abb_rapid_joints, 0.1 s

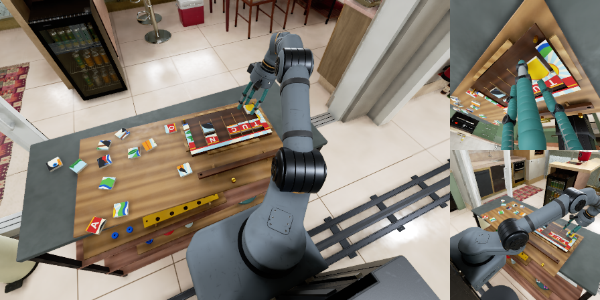R joints 48 -22 63 51 -5 89 -55, 623 -232 79, 4 36 -93, -7 -93 -36, 58. Torso joints 824. Base. Camera 6 141 766, 52 -22 -82, -39 -92 0
MoveAbsJ [48.4,-22.2,63.5,50.8,-5.4,88.6,-55.0], vmax, fine, tool0;
g_MoveTo 58.1;
Set_torso [823.9];
Set_base [0.0,0.0,0.0];

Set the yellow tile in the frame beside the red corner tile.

MoveAbsJ [48.5,-22.4,63.8,51.0,-5.0,87.8,-54.7], vmax, fine, tool0;
g_MoveTo 50.9;
